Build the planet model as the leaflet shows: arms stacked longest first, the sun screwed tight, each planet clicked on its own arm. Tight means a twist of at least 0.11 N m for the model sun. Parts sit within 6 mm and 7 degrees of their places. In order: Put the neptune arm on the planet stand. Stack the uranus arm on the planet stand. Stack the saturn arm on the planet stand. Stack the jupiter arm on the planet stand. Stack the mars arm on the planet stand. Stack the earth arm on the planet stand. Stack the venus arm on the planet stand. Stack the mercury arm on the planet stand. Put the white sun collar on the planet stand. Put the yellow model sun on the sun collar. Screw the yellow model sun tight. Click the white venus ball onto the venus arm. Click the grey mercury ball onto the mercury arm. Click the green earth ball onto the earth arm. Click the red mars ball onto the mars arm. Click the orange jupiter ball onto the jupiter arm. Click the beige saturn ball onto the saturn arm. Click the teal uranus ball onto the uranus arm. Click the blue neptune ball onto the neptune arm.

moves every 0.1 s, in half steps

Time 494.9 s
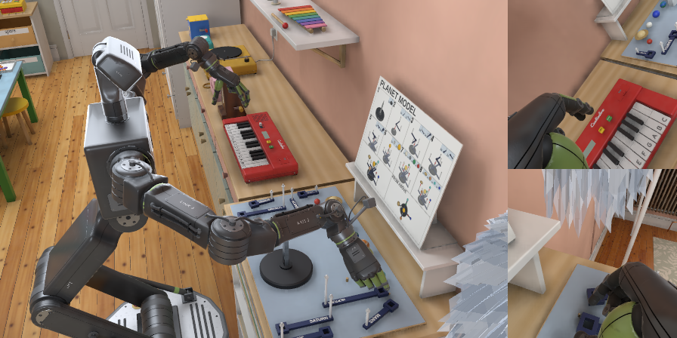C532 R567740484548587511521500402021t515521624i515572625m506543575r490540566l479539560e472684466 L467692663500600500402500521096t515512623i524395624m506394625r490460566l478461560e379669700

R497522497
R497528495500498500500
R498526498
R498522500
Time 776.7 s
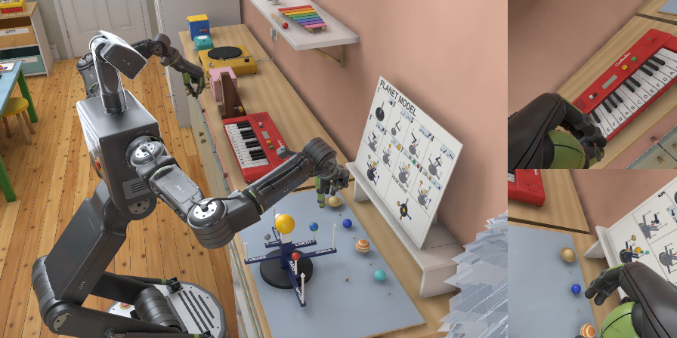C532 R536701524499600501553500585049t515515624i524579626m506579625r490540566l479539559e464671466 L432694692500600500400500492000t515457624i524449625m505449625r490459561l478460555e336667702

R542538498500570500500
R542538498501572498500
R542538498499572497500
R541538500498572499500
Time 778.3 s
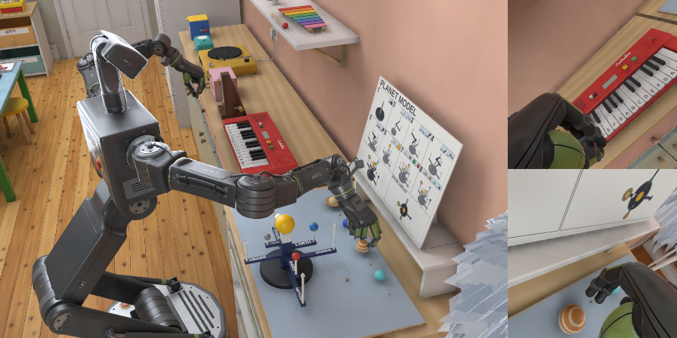C532 R561736523500600501567501426052t515513624i524581625m506580625r490540566l479539559e488672490 L433694692500600500400500492000t515457624i524449625m505449625r490459561l478460555e336667702

hold
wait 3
R498496499
hold
hold
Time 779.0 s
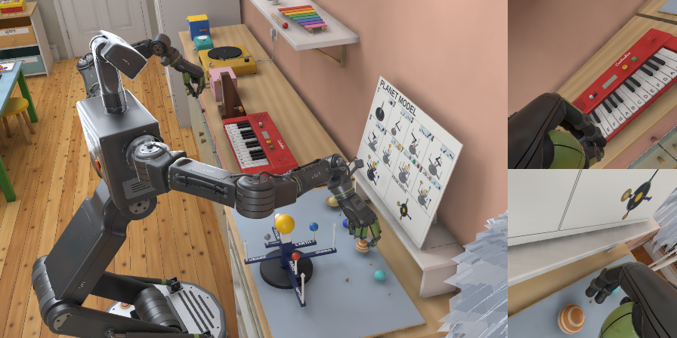C532 R561736523500600501567501426052t515513624i524581625m506580625r490540566l479539559e488672490 L432694692500600500400500492000t515457624i524449625m505449625r490459561l478460555e336667702

hold
R500502500
R502510501
R504518500
R506524501
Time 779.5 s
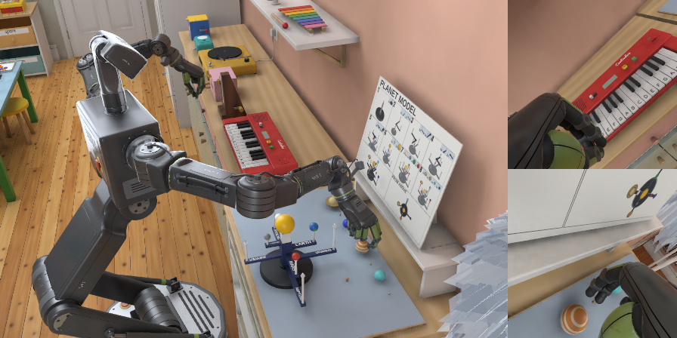C532 R561737523500600501567501426052t515513624i524581625m506580625r490540566l479539559e489673491 L432694692500600500400500492000t515457624i524449625m505449625r490459561l478460555e336667702

R506524501
R504520502
R500512500
R498506499
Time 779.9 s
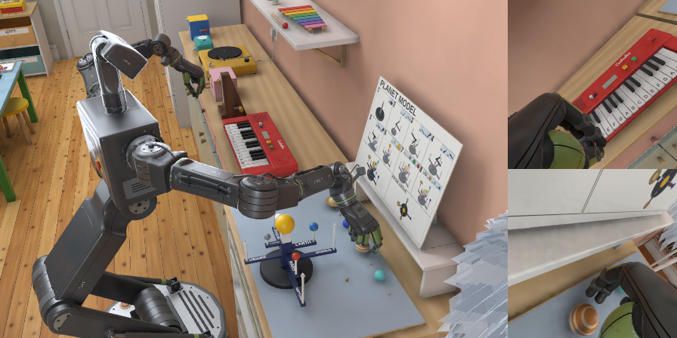C532 R563743523499600501567501426052t515513624i524581625m506580625r490540566l479539559e490674493 L433694692500600500400500492000t515457624i524449625m505449625r490459561l478460555e336667702

R498502499
hold
hold
R498498499500498500500t500506500i500495500m500495500
hold
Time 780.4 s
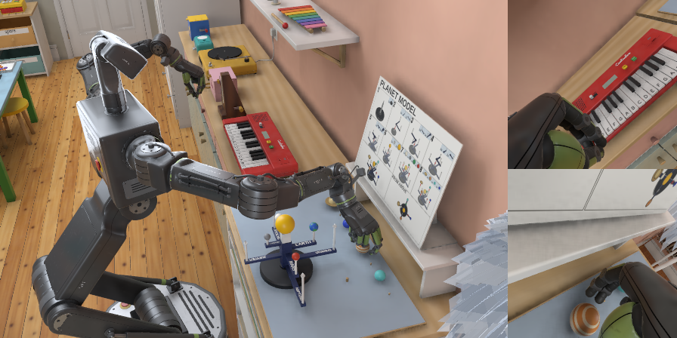C532 R563743523500600501568501426050t515514624i524580625m506580625r490540566l479539559e490675493 L432694692500600500400500492000t515457624i524449625m505449625r490459561l478460555e336667702

Ri500495500
R498498499500502500500t500504500i500495500m500495500
Rt500504500i500495500
Rt500504500i500495500m500495500
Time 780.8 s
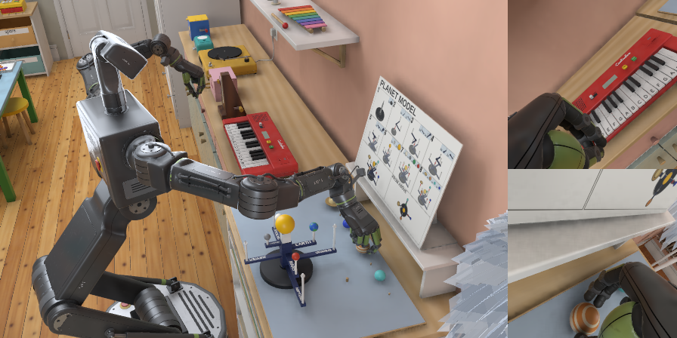C532 R563743523499600501567501426038t515520625i524573626m506573625r490540566l479539559e490675493 L432694692500600500400500492000t515457624i524449625m505449625r490459561l478460555e336667702

Rt500501500i500494500m500495500
Rt500499500i500494500
Ri500499500m500495500
Rm500495500
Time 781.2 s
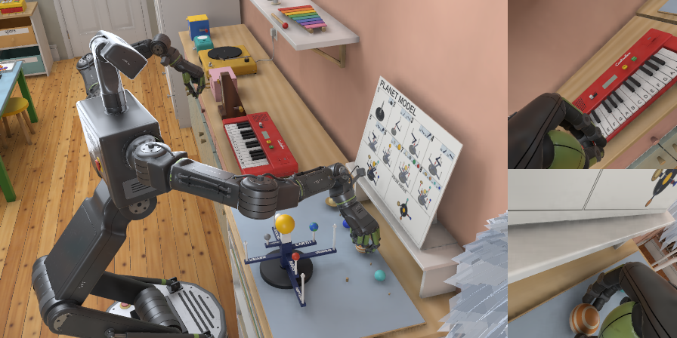C532 R563743523499600501567501426034t514519625i524568626m506568625r490540566l479539559e490675493 L432694692500600500400500492000t515457624i524449625m505449625r490459561l478460555e336667702

R499496502m500498500
R499492502t501508499i499495499m500499499
R497484501t501512498i499492499m500497498r500500497l500500498
R496476498t501508499i499495499m500498499
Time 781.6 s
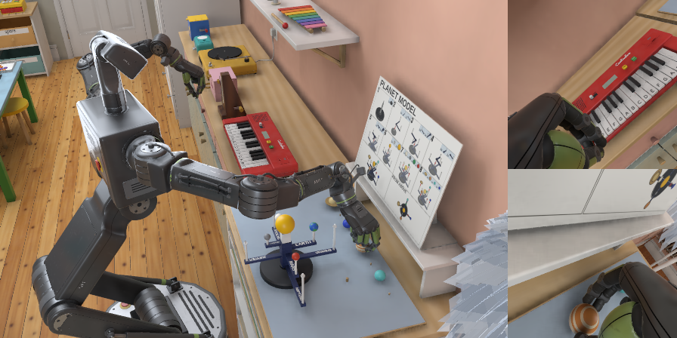C532 R563743523499600501567501426032t515520625i524568625m506567625r490540566l479539559e490674493 L433694692500600500400500492000t515457624i524449625m505449625r490459561l478460555e336667702

R494472499t500508499i499495499m500496499r500500497l501500497
R492472498t500509498i499494498r500500497
R492482498t500510498r500500497l501501498
Rt501511498r500500497l500500498
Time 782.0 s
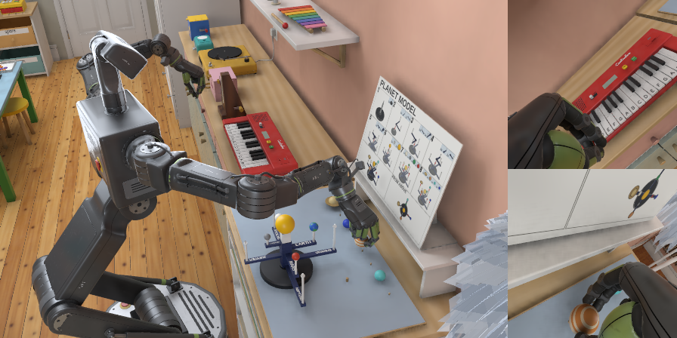C532 R562737523499600501567501426031t514521624i524567625m506567625r490540562l479539556e489673491 L432694692500600500400500492000t515457624i524449625m505449625r490459561l478460555e336667702

Rm500496498r500500497l500500498
Rl500500498
R500492500t501512498m500495498r500501497l500501498
R498464499i499494499l500501498
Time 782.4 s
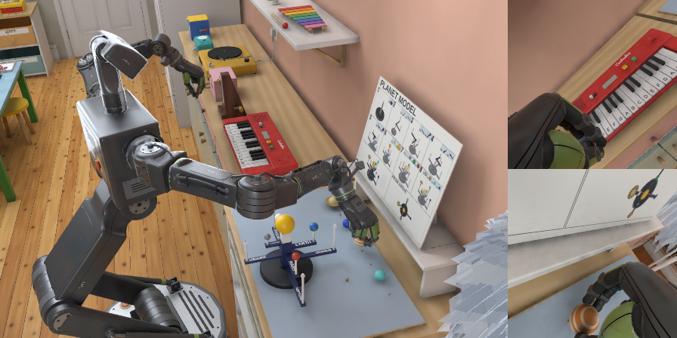C532 R562737523499600501567501426031t514521624i524567625m506567625r490540559l479540553e489673491 L433694692500600500400500492000t515457624i524449625m505449625r490459561l478460555e336667702

R498430499e496474495
R498400499500496500500i499493499r499501499l500501499
R496382500500488500500t501513497l500501499
R488374498500468500500
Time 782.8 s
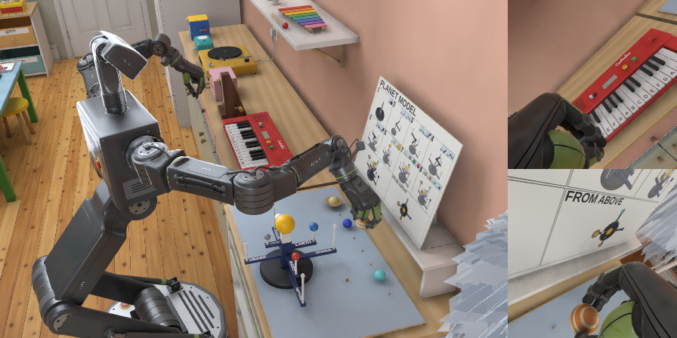C532 R562718523500600501570501429031t514521624i524567626m506567625r490542557l478541552e487667489 L432694692500600500400500492000t515457624i524449625m505449625r490459561l478460555e337667702

R476376494500448500500r500501499
R450388487500436500500t501514497i499492498m500494498
R425402482500432500500r500501499
R402430476500430500500
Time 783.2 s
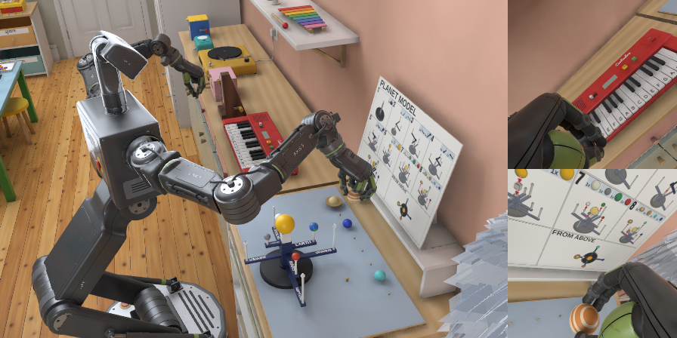C532 R552694521500600501594500466031t514522624i524567626m506567625r490542556l478542551e476665476 L433694692500600500400500492000t515457624i524449625m505449625r490459561l478460555e337667702

R386458474500430500500
R378482472500432500500
R374494472501430503500
R376498473501430503500e406560460
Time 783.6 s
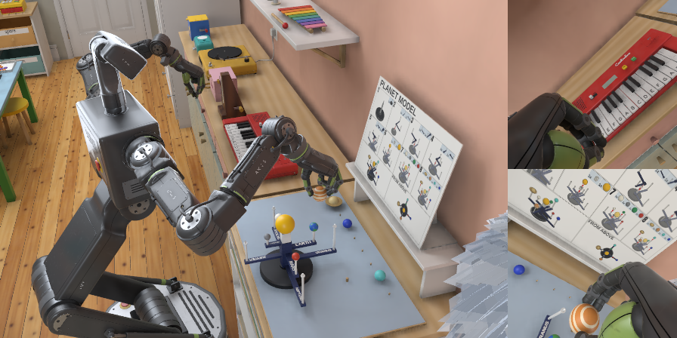C532 R527688515500600500599500516031t514522624i524567626m506567625r490543556l478542551e456674461 L432694692500600500400500492000t515457624i524449625m505449625r490459561l478460555e337667702

R376500473501430503500e412564473
R375504475501430503500e417566482
R376508473501430503500e419562490
R382520474501432503500e428562499
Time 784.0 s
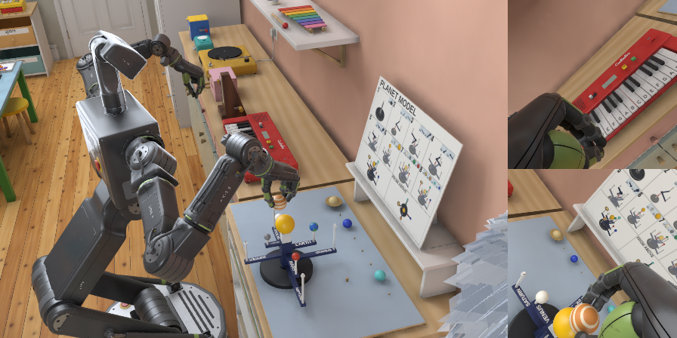C532 R500689508501600500578499563031t514522624i524567626m506567625r490543556l478542551e437689457 L432694692500600500400500492000t515457624i524449625m505449625r490459561l478460555e336667701

R390536476501434503500e426560505
R414558483501438503500e425546507
R440570488501446503500e428528506
R467570493500458504500e453518506
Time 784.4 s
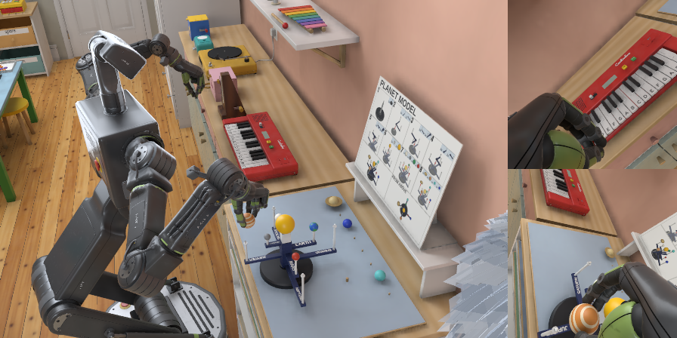C532 R481700504501600501543499590031t514522624i524567626m506567625r490543556l478542551e421699458 L432694692500600500400500492000t515457624i524449625m505449625r490459561l478460555e336667701

R488558498499472502500
R500536500499486502500
hold
R502500501
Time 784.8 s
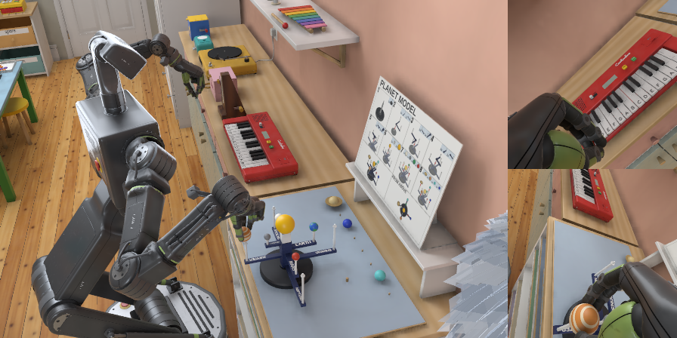C532 R479708504500600501530499595031t514522624i524567626m506567625r490543556l478542551e417701459 L432694692500600500400500492000t515457624i524449625m505449625r490459561l478460555e336667702

R502498501500500500500
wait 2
R504500502
R505502503
R505506503
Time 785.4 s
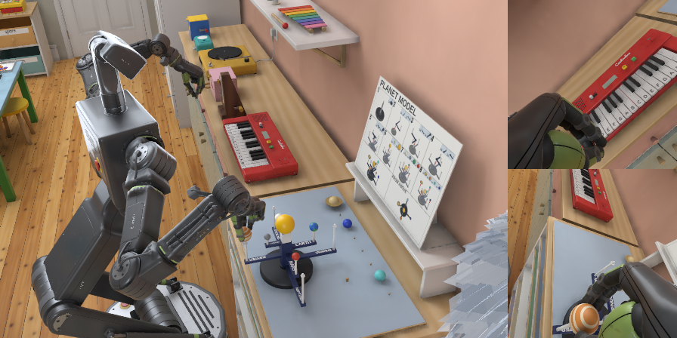C532 R479709504500600501530499595031t514522624i524567626m506567625r490543556l478542551e417701459 L432694692500600500400500492000t515457624i524449625m505449625r490459561l478460555e337667702

R504508502
R502508501
R502506501
hold
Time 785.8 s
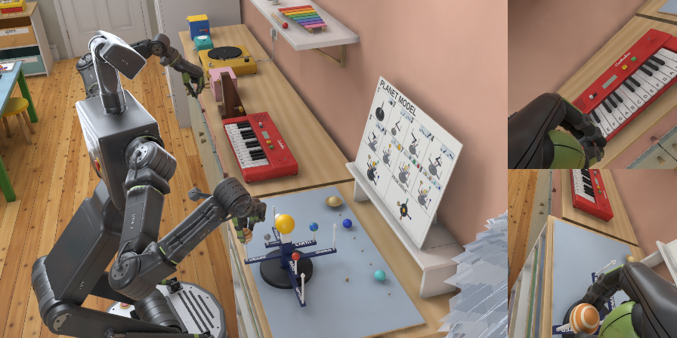C532 R480710504500600501530499595031t514522624i524567626m506567625r490543556l478542551e417701459 L432694692500600500400500492000t515457624i524449625m505449625r490459561l478460555e337667702

R500504500
hold
hold
R502502501
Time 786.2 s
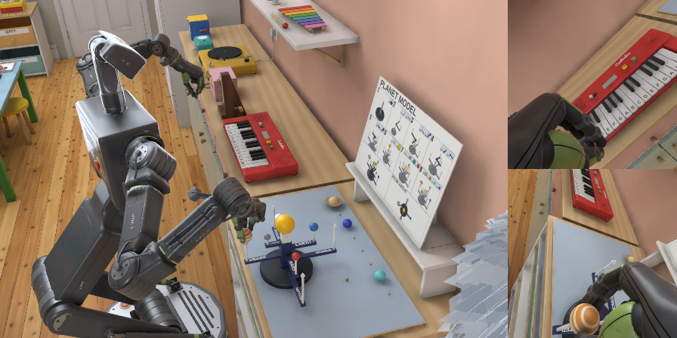C532 R480710504500600501530499595031t514522624i524567626m506567625r490543556l478542551e417701459 L432694692500600500400500492000t515457624i524449625m505449625r490459561l478460555e336667702

R502498501
R502496501
R502494501
R502494501
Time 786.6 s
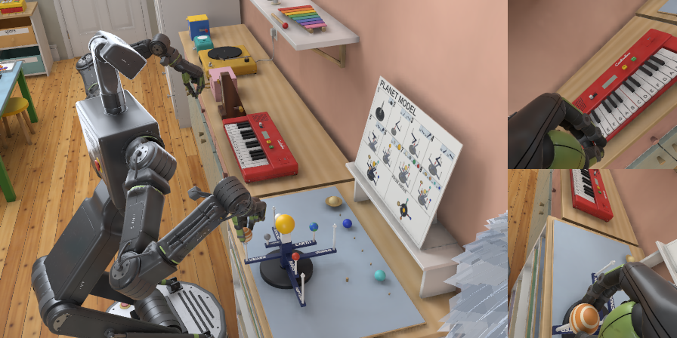C532 R480709504500600501530499595030t514522624i524567626m506567625r490543556l478542551e417701459 L432694692500600500400500492000t515457624i524449625m505449625r490459561l478460555e336667702

hold
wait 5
R504500502
hold
hold
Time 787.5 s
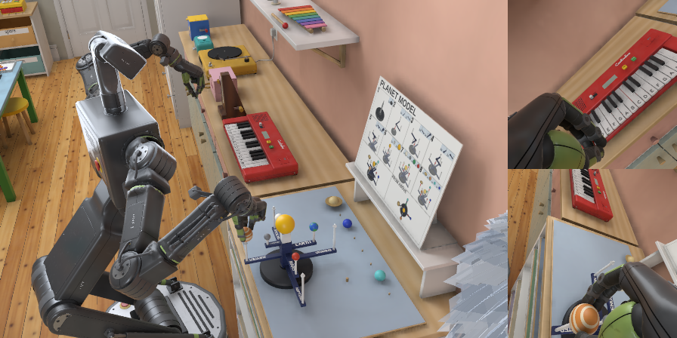C532 R480709504500600501530499595030t514522624i524567626m506567625r490543556l478542551e418700459 L432694692500600500400500492000t515457624i524449625m505449625r490459561l478460555e337667702

hold
R498500499t503514497i499491497m499494498
R496500498
R498502499
R502504501
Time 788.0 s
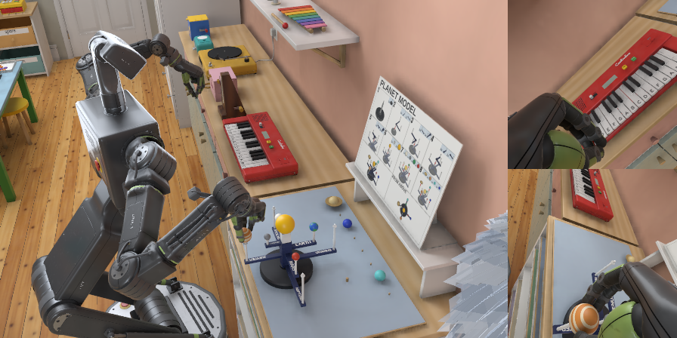C532 R479709504500600501530499595030t515521624i524567625m506566625r490543556l478542551e417701459 L432694692500600500400500492000t515457624i524449625m505449625r490459561l478460555e337667702

R502506501
R502506501
Rt500514497i499492498
hold
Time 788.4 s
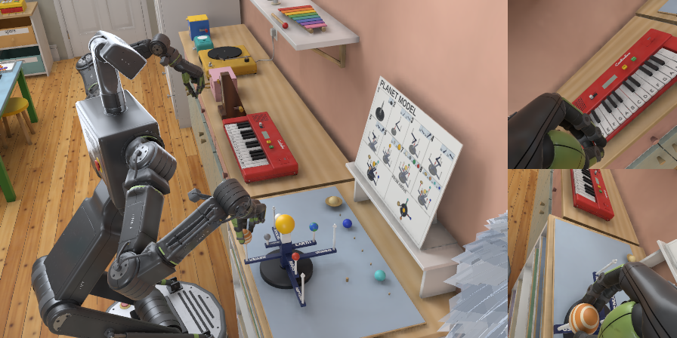C532 R479711504500600501530499595030t515521624i524567625m506566625r490543556l478542551e416701459 L432694692500600500400500492000t515457624i524449625m505449625r490459561l478460555e337667702

hold
R502504501t502522495i498488497m500491497
R502508501t502527492i498485496m500489496e498510504
R502510501t502528492m500488496
